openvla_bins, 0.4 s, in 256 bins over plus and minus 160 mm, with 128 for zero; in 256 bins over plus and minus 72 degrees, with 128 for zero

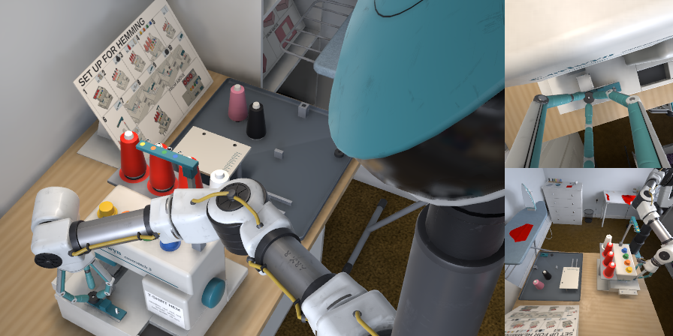R -334 258 1617, 6 61 79, 22 76 -61, 19, tips 0 -16 199, 14 8 199, -14 8 200. Base. Camera 2243, 0 -69 -72

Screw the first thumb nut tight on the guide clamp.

128 129 129 123 79 65 23 128 129 128 127 127 127 128 128 128 128 128 128
